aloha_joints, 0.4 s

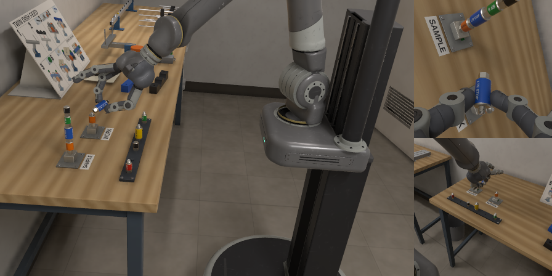R joints -20 7 -14 127 38 7 -16, 635 77 1020, 65 12 -75, 73 -34 59, 16, tips 0 -21 176, 30 94 176, 0 18 178, -30 108 170. Torso joints 704. Base. Camera 367 1215 1541, -2 -88 -48, -100 -1 8
[-0.349, 0.120, -0.247, 2.217, 0.670, 0.123, -0.277, 0.10, 0.000, -0.021, 0.176, 0.030, 0.094, 0.176, 0.000, 0.018, 0.178, -0.030, 0.108, 0.170, 0.704, 0.000, 0.000, 0.000]

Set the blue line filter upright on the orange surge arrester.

[-0.450, 0.240, -0.427, 2.004, 0.148, 0.403, -0.394, 0.00, 0.000, -0.015, 0.173, 0.030, 0.095, 0.176, 0.000, 0.008, 0.174, -0.030, 0.108, 0.170, 0.704, 0.000, 0.000, 0.000]
